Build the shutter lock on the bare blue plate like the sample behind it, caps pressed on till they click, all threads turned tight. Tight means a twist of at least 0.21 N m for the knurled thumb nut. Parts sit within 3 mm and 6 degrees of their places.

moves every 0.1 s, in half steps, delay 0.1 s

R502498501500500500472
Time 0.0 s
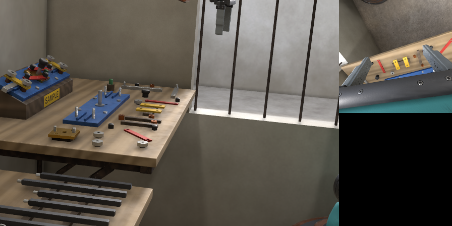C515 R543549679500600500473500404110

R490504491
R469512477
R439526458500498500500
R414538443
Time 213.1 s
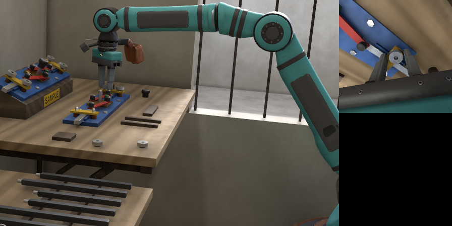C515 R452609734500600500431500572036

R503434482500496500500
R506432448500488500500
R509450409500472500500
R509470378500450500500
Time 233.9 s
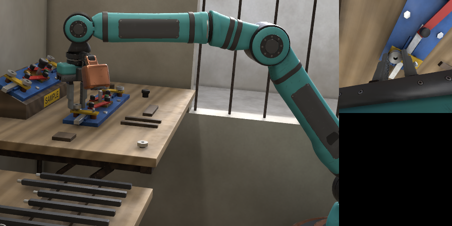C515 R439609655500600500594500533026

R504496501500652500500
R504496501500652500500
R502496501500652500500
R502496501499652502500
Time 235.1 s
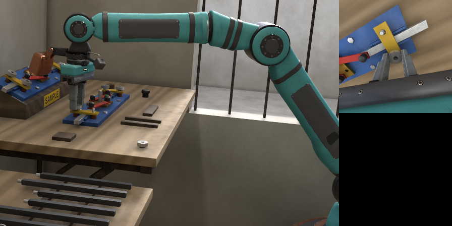C515 R440609655500600500443500418026

R503496503500650500500
R503496503500650500500
R503496503500652500500
R504496501500652500500
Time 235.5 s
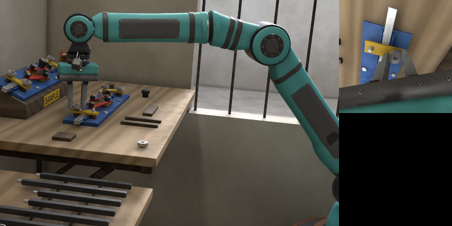C515 R439609655500600500401500487026

R504496501500652500500
R504496501500652500500
R504494501500652500500
R504496501501644498500
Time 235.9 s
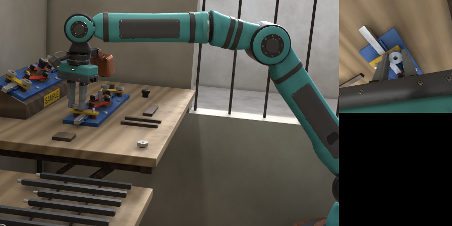C515 R439609655499600500425499566026

R504496501499604498500
R504496501498558499510
R504496501498522499509
hold
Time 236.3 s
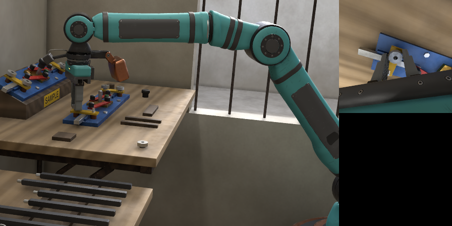C515 R440609655500600500462500592035

hold
R501500502500492500500
R501498502500452500500
R501498502500408500500
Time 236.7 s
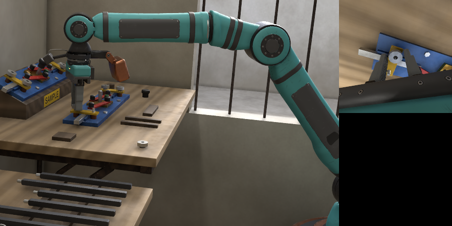C515 R440609655500600500457500590035

R502496501500370500500
R502496501502354501500
R502496501501350502500
R502496501501348502500
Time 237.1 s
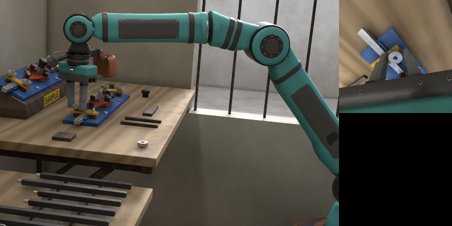C515 R439609655500600500407500538035

R502496501499348502500
R504496501500348500500
R504496501500350500500
R504496501500350500500
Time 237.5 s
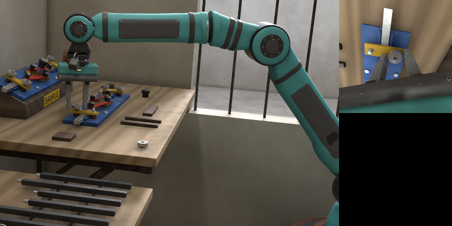C515 R440609655500600500410500456035

R502496501499350502500
R502496501499348502500
R501498502499348502500
R503496503500348500500
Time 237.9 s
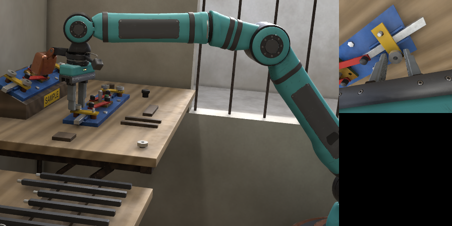C515 R440609655500600500472500404035

R501498502500348500500
R502496501500350500500
R502496501500350500500
R504496501498350499500
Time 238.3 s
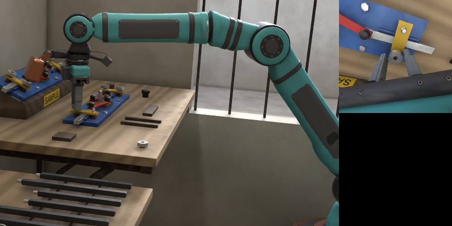C515 R439609655500600501553501415035

R504496501498348499500
R501498502498348499500
R501498502500348500500
R501498502500350500500
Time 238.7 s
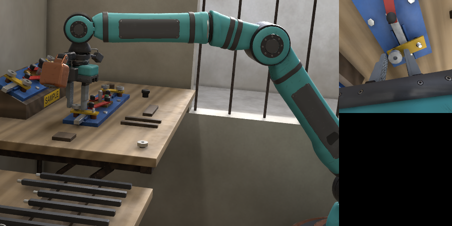C515 R439609655500600500598500483035

R502496501500350500500
R502496501500350500500
R502496501500348500500
R504496501500356500500
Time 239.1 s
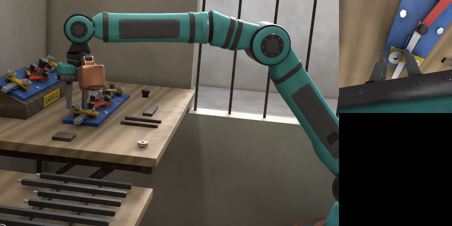C515 R439609655500600500579500561035

R504496501500394500500
hold
hold
hold
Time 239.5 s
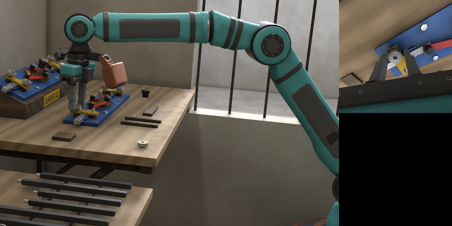C515 R440609655500600500543500590035

hold
R502498501500500500500
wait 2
R501496502500546500465
R501496502500594500500
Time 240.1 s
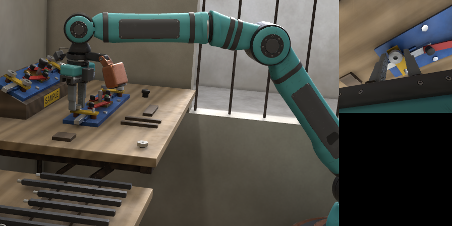C515 R440609655500600500546500589032

R501496502500634500500
R502496501500648500500
R502496501500650500500
R504496501500652500500
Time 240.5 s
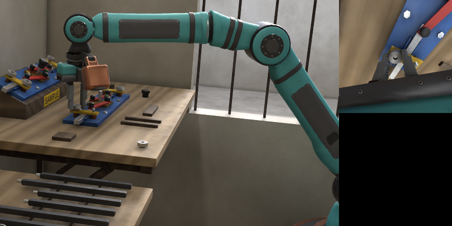C515 R439609655500600500595500533027

R504496501500652500500
R503496503500652500500
R503496503500650500500
R503496503500650500500
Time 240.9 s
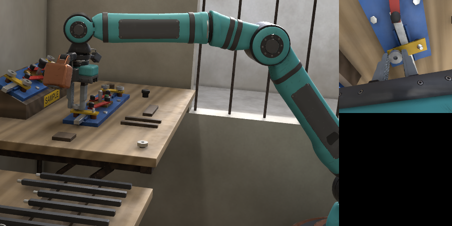C515 R439609655500600500587500451027

R504496501500650500500
R504496501500652500500
R504496501500652500500
R504496501500652500500
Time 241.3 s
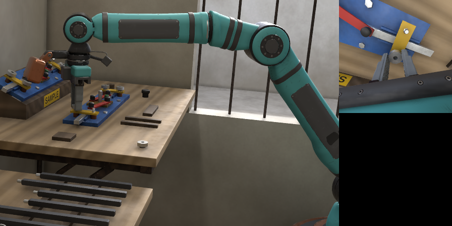C515 R439609655500600500523500403027

R504496501500652500500
R504496501500652500500
R504494501499652502500
R504494501499650502500
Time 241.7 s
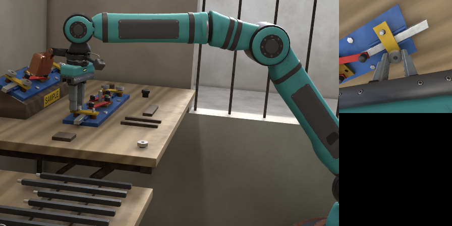C515 R439609655500600500442500418027

R504494501500650500500
R504494501500650500500
R504494501498652499500
R504494501498652499500
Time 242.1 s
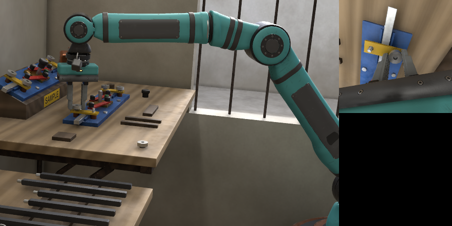C515 R439609655500600500401500488027

R504494501498652499500
R504494501500652500500
R504494501500650500500
R502494501500644500500
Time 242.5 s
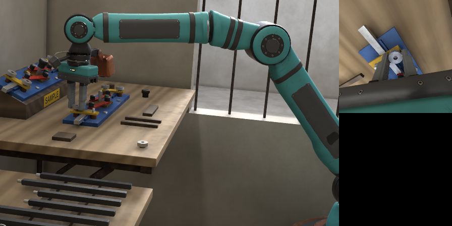C515 R439609655499600500425500566027

R502496501500604500500
R502496501500560500510
R502496501500522500508
R502498501500498500500
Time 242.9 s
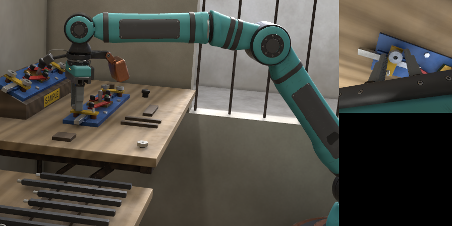C515 R440609655500600500462499592035

R501498502500454500500
R503498503500408500500
R503496503500370500500
R504498501500354500500
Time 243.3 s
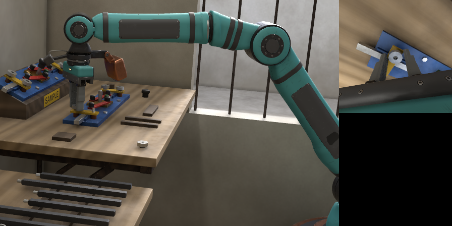C515 R440609655500600500431500572035

R502496501500350500500
R502498501500348500500
R502496501500348500500
R502496501500348500500
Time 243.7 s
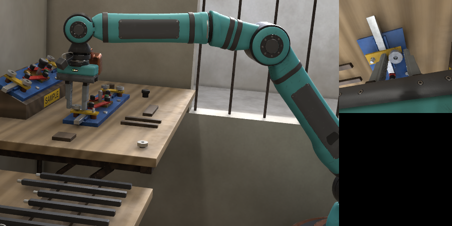C515 R440609655500600500400500497035

R502496501499348502500
R502496501499348502500
R504496501499348502500
R503496503499350502500
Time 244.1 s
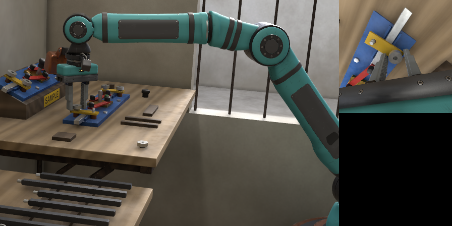C515 R439609655500600500436500423035

R503496503499350502500
R501498502499350502500
R502498501500348500500
R502498501500348500500
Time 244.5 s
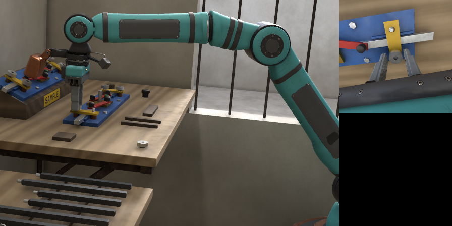C515 R440609655500600500514500401035

R502496501500348500500
R502496501500350500500
R504496501500350500500
R504496501500350500500
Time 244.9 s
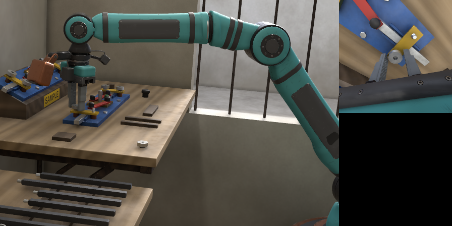C515 R440609655500600501583501444035

R503496503498348499500
R501496502498348499500
R501498502500348500500
R502498501500350500500
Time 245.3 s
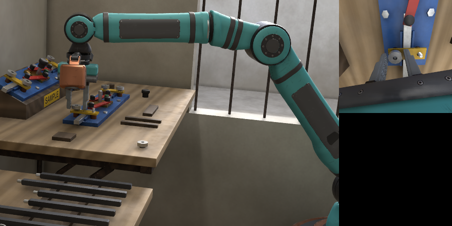C515 R440609655500600500597500524035

R502496501500350500500
R502496501500356500500
R502496501500394500500
hold
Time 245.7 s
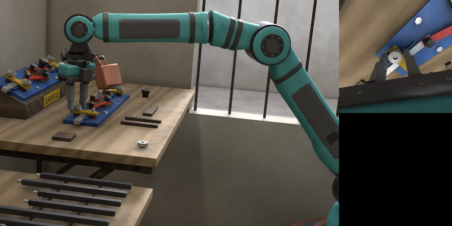C515 R439609655500600499551501586035

hold
hold
hold
hold
R501498502500544500465
